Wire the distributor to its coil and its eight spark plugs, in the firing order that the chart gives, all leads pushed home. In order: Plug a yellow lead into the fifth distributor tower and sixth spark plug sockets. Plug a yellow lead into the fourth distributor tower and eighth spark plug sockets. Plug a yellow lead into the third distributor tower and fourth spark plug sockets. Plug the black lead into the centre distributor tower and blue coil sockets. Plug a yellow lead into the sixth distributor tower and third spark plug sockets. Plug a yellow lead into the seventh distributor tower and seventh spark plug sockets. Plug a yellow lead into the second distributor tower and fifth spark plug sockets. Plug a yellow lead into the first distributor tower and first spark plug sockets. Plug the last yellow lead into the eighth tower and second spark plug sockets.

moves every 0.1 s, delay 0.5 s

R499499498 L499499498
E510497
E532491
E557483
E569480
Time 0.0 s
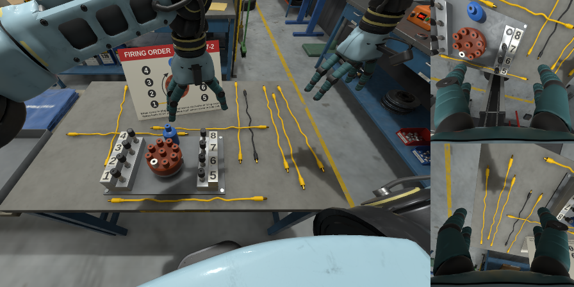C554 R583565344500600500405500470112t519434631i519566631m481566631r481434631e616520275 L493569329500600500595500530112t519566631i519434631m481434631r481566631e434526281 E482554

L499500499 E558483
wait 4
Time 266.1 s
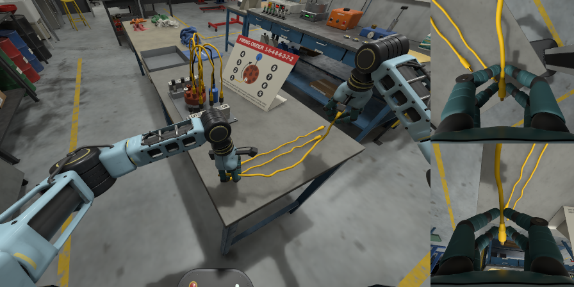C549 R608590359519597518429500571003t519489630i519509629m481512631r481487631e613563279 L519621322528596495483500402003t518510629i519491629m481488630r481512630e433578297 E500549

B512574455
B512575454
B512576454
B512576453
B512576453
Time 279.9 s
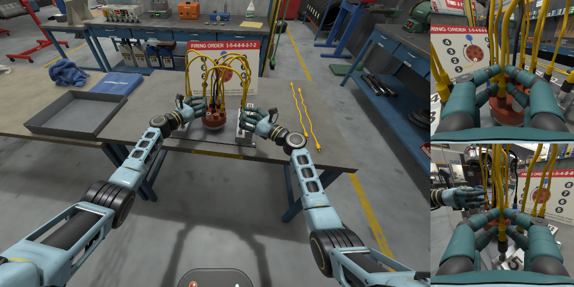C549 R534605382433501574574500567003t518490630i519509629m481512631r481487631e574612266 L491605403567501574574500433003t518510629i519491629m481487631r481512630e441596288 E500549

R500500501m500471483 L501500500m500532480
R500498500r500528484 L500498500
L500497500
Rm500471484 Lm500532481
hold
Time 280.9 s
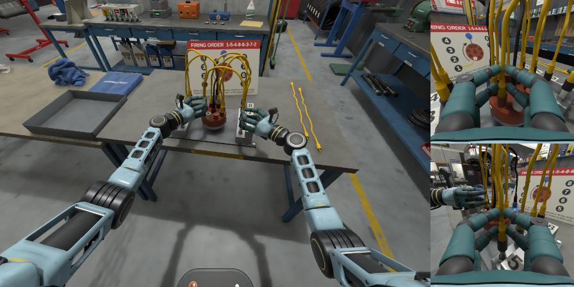C549 R534606381433502574574500567003t518490630i519509629m481512631r481487631e574612264 L491606402567503574574500433003t518510629i519491629m481487631r481512631e441596286 E500549

Rt500493501i500508501m500505500r500496500 Lt500507501i500492501m500496500r500505500
R499499499t500492502i500510502m500506500r500494500 Lt500508502i500490502m500494501r500506501
Rt500492502i500511502m500506500 Lt500509502i500489502m500494501r500506501
Rt500496501i500506501 Lt500504501i500494502
Rt500499500i500502500m500501500r500499500 Lt500501500i500498501m500498500r500501500
R500499499 L499500498
R502499496 L497499495i500501500
R506498492 L493498492
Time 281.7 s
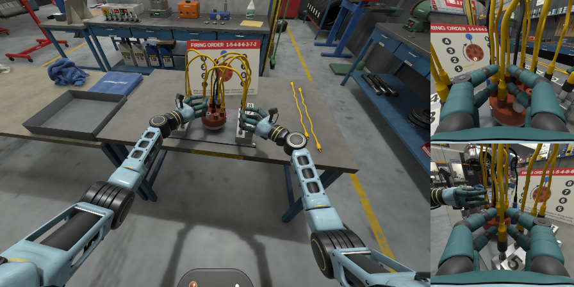C549 R534606381433502574574500567013t518485630i519514630m481516631r481484631e574612263 L491606402567502574574500433013t518515630i519486630m481485631r481516631e441596286 E500549

R513496484 L487495484m500501500
R519492477 L480491477e469513483
R524486471500500499500 L476484471499502501500
R524480468499499498500 L474476469498503502500
R521478469497499497500 L478470470496505503500
R517479471496498496500 L483467473495506505500
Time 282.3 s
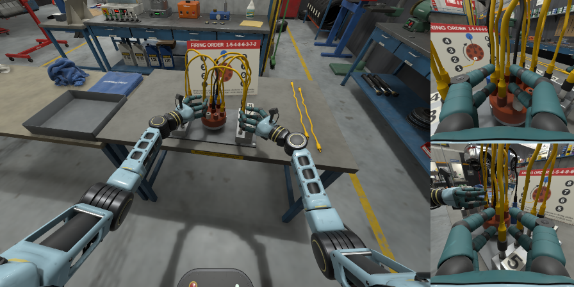C549 R535606380433502574574501567022t518481631i519519631m481519631r481481631e575612263 L490606401567503574574500433022t518519631i519481631m481481631r481519631e440597285 E500549

R511481473494498495500 L489463478493507507500
R506481474493497494500t500494500i500506500m500507500r500494500 L493460481491508509500t500505500i500494500m500494500r500506500
R499482475492496493500 L499456485489508511500t500506500m500493500
R494483476491496492500m500506500 L503454487488509513500
R489485478490496490500 L508453491488509515500
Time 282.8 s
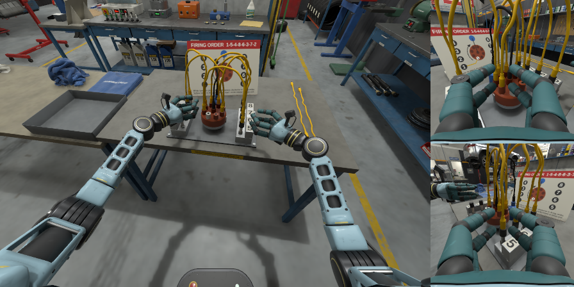C549 R544599369433505574574500567021t518481631i519519631m481519631r481481631e584614253 L480598391568506573573500431022t518519631i519481631m481482631r481519631e421599277 E500549

R486486480490496489500 L511453493488509516500
R483488481490496489500 L514454494488508516500
R482488481490497489500 L515455495489507516500
R480488480489497489500 L518457494489506517500
R479488478489497488500 L519457493489506517500
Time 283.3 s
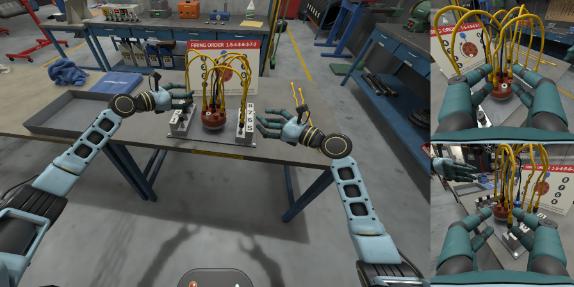C549 R546592358432519570572500570032t518476631i519524631m481524631r481476631e594610249 L478581383574525563565500424032t518524631i519476632m481476631r481524631e407586280 E500549

R478489477488497487500 L519458492489505517500
R476489475488497487500 L519460492489505517500
R474490473487498486500 L517463491490505518500
R472492471487498485500 L515467490491505518500
R470495470487498485500 L510474488491505518500
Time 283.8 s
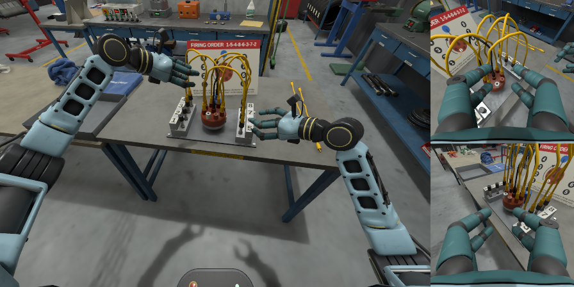C549 R540588350433539563569500573033t518475631i519525631m481525631r481475631e600605255 L483564380572550548556500417033t518525631i519475632m481475631r481525631e413567293 E500549

R468498469488498485500 L504482487492505518500
R469502472489498487500 L497493488493506515500
R473504476491498489500e483485526 L492501490495506512500
R482504485e492489515 L492504494497504507500
L495503496
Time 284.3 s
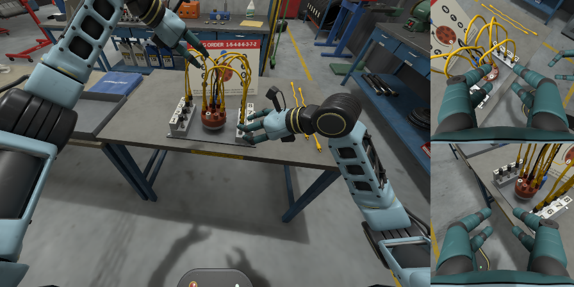C549 R528584338443565550566500575033t518475631i519525631m481525631r481475631e599598268 L492546377557576531548500412034t518525631i519475632m481475631r481525631e430544301 E500549

hold
hold
hold
hold
hold
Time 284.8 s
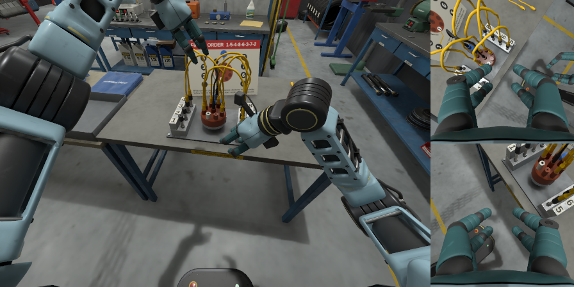C549 R516585327456581538564499576033t518475631i519525631m481525631r481475631e591591281 L491543373542589518540500408034t518525631i519475632m481475631r481525631e443531300 E500549

R499500499 L499501498
R498500499 L499501498
hold
R499500499 L499500498
hold
hold
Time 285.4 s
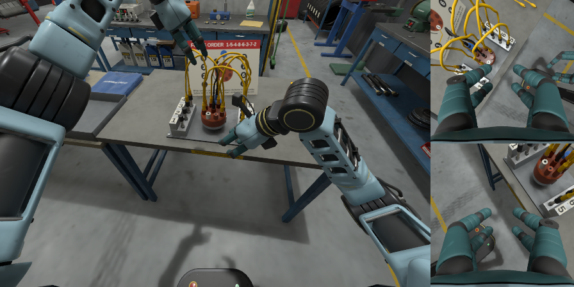C549 R516585327455581537564500577033t518475631i519525631m481525631r481475631e591591282 L490544372541589518540500408034t518525631i519475632m481475631r481525631e443531300 E500549

B501500499
B504500496
B509500491
B514500485
B519500480
B524500475
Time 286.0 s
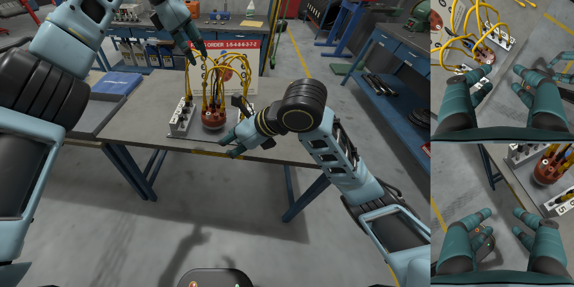C549 R515585327455581537564500577033t518475631i519525631m481525631r481475631e591591282 L490544372541589518540500408034t518525631i519475632m481475631r481525631e443532300 E500549

B529500471
B533500466
B536500462
B540500458
B544500455
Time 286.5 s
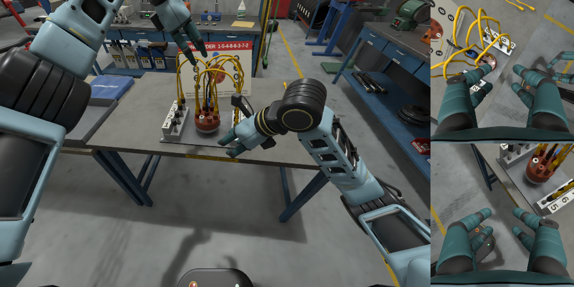C549 R515585327455581537564500577033t518475631i519525631m481525631r481475631e591591282 L490544373541589518540500408034t518525631i519475632m481475631r481525631e442532299 E500549

B547499451
B549499448
B552499446
B554498444
B556498442
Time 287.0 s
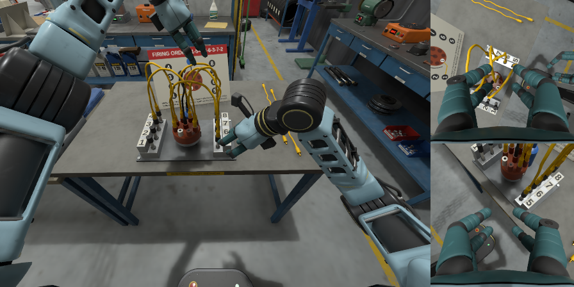C549 R515585327455581537564500577033t518475631i519525631m481525631r481475631e590591281 L490544373541589518540500408034t518525631i519475632m481475631r481525631e442532297 E500549

B557498441
B557499440
B557498440
B558498440
B557498441
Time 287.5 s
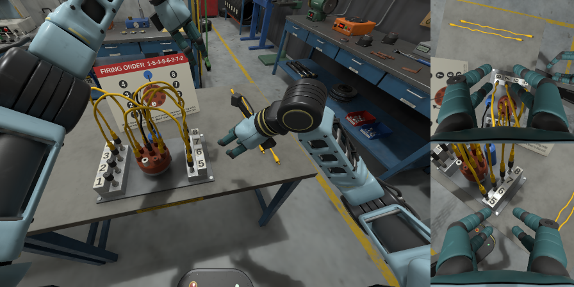C549 R515585327455581537564500577033t518475631i519525631m481525631r481475631e592591282 L490544373541589518540500408034t518525631i519475632m481475631r481525631e443532300 E500549

B556499441
B555499443
B553499445
B550499447
B548499450
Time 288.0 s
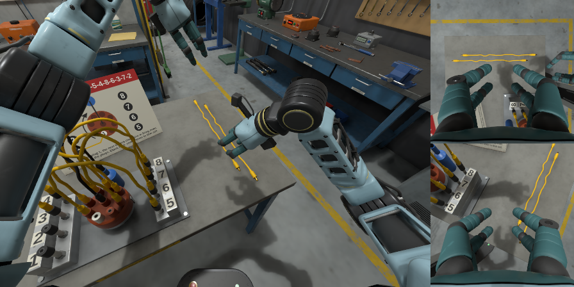C549 R515585327455581537564500577033t518475631i519525631m481525631r481475631e592591282 L490544372541589518540500408034t518525631i519475632m481475631r481525631e443532300 E500549

B545499453
B542499456
B538499460
B534500465
B530500469
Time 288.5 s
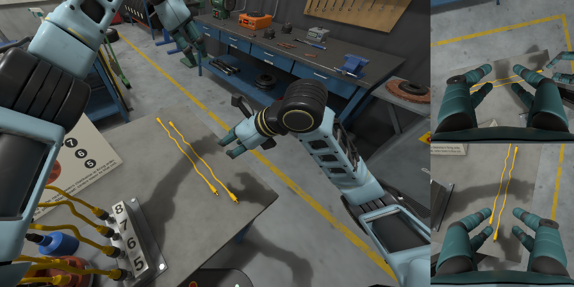C549 R515585326455581537564500577033t518475631i519525631m481525631r481475631e590591280 L490544372541589518540500408034t518525631i519475632m481475631r481525631e441532296 E500549

B526500473
B521500478
B517500483
B512500488
B507500493
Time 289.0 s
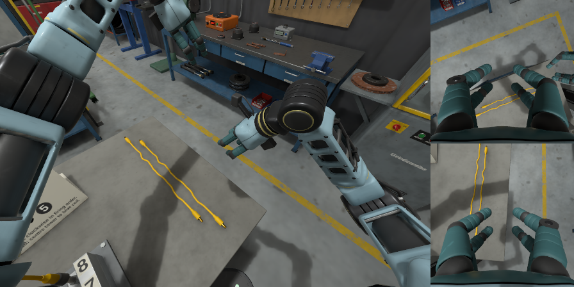C549 R515585326455581537564500577033t518475631i519525631m481525631r481475631e591591281 L490544372541590518540500408034t518525631i519475632m481475631r481525631e442532299 E500549

hold
hold
hold
hold
hold
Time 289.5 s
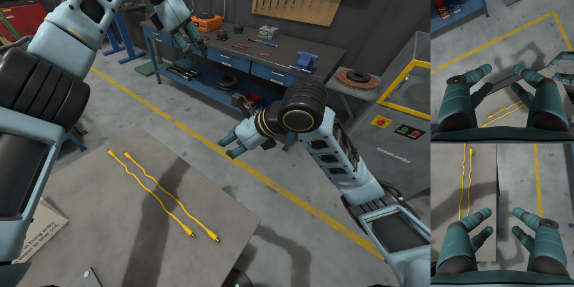C549 R515585326455581537564500577033t518475631i519525631m481525631r481475631e591591281 L490544372541590518540500408034t518525631i519475632m481475631r481525631e442532299 E500549

hold
hold
hold
R490504495498499497500 L489508498499503503500
R481509492496498494500e488492513 L478518499498506505500
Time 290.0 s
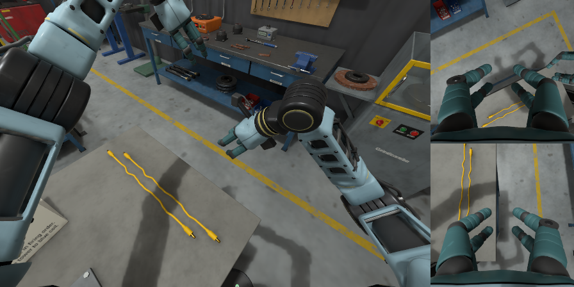C549 R515585327455581537564500577033t518475631i519525631m481525631r481475631e591591282 L490544373541589518540500408034t518525631i519475632m481475631r481525631e443532300 E500549

R473516488494497493500e486489516 L466530498497510506500
R471520486494497493500e485492513 L460537496498512506500
R471522484495498494500 L457542493498514505500
R473521484496498495500 L457543492499514504500
R476521484497499495500 L456543492499514504500
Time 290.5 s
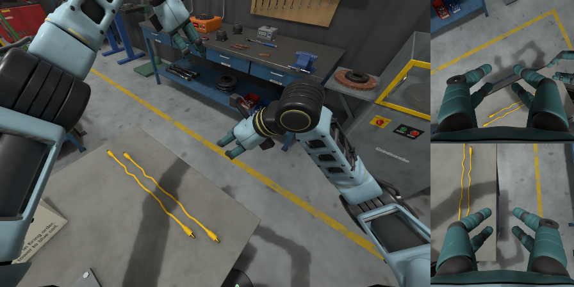C549 R514586326457583536564500577033t518475631i519525631m481525631r481475631e590591282 L488545373540590517538500408034t518525631i519475632m481475631r481525631e442532300 E500549

R478520485497499496500 L456542493499514504500
R480519486497499496500 L456541493499514504500
R481518486496499496500e486498505 L455540493499514504500
R482516485496499496500e488493508 L454538493500514504500
R482515484496499495500e487493508 L453537493500514504500
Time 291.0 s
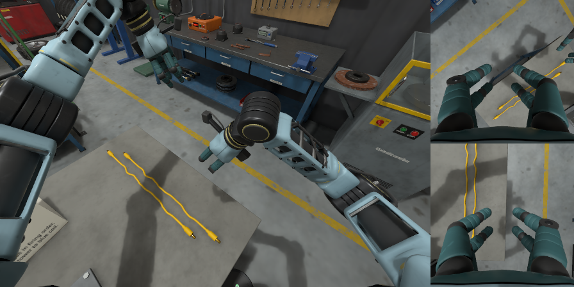C549 R502595320464589528561500579033t518475631i519525631m481525631r481475631e583589287 L471563371535593507520500402034t518525631i519475632m481475631r481525631e431542301 E500549

R483514482496500495500e483497505 L452535492500514505500
R484513481496500495500e482495506 L452534491500515505500
R484511480496501495500e483491508 L451532490501515506500
R485510479496501494500e483486510 L450531490501516506500
R485509478495501493500e482484510 L449529490502516507500
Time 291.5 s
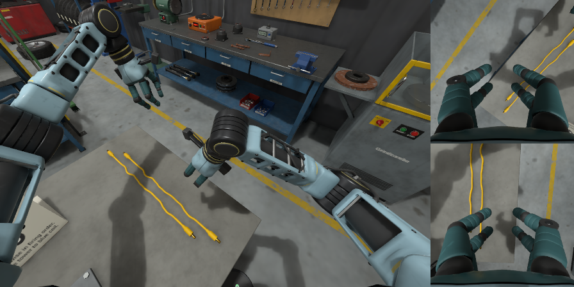C549 R493604314470593522560500580033t518475631i519525631m481525631r481475631e576589289 L451581369530595500498500400034t518525631i519475632m481475631r481525631e419551298 E500549

R487508479495501494500e483484509 L452527490502515507500
R492505484496500496500e488489506 L468518492501510505500
L485509495500505503500
R501500497
hold
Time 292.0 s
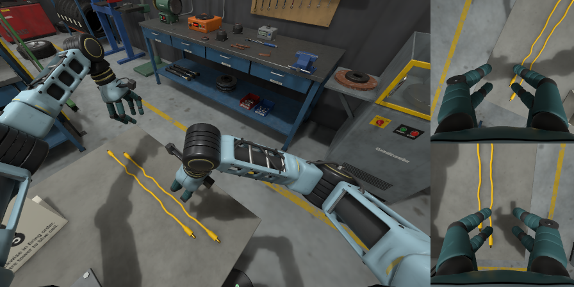C549 R486610306479596517561499579033t518475631i519525631m481525631r481475631e569586293 L428596365522597495475500403034t518525631i519475632m481475631r481525631e411557293 E500549

L502498498
hold
hold
hold
hold
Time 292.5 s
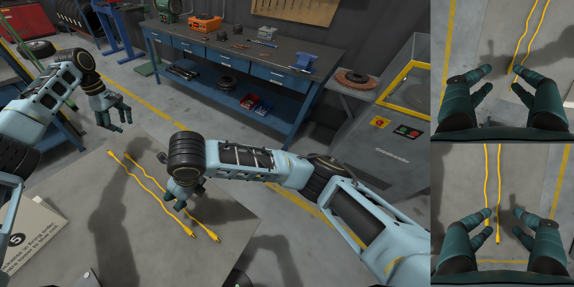C549 R483612301484598513561499579033t518475631i519525631m481525631r481475631e564582295 L418603364516598493464500407034t518525631i519475632m481475631r481525631e407559291 E500549

R502499499 L503499499
R503499499 L504498499
hold
hold
hold
R496503491498501497500e492495503 L483509495502506503500
